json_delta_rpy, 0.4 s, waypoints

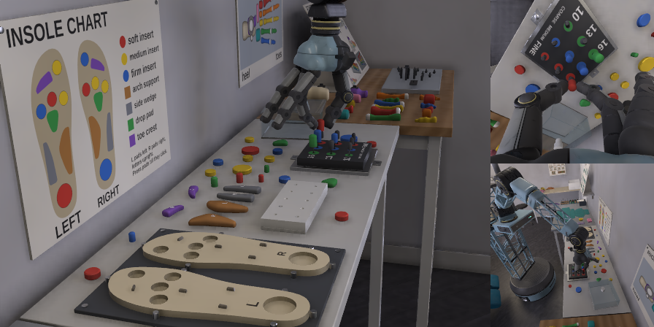R 842 -245 878, 2 6 -100, 47 88 6, 12, tips 0 -19 176, 30 114 165, 0 17 178, -30 114 166. Base. Camera 154 814 1210, 61 -72 -32, -77 -64 -3

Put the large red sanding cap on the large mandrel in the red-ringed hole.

{"arm": {"position": {"x": -0.1, "y": -1.7, "z": -14.0}, "grip": 0.10, "thumb": {"thumb_x": 0.0, "thumb_y": -1.1, "thumb_z": -0.1}, "index": {"index_x": 0.0, "index_y": 0.2, "index_z": -0.3}, "middle": {"middle_x": 0.0, "middle_y": 1.0, "middle_z": 0.0}, "ring": {"ring_x": 0.0, "ring_y": -0.1, "ring_z": 0.1}}}
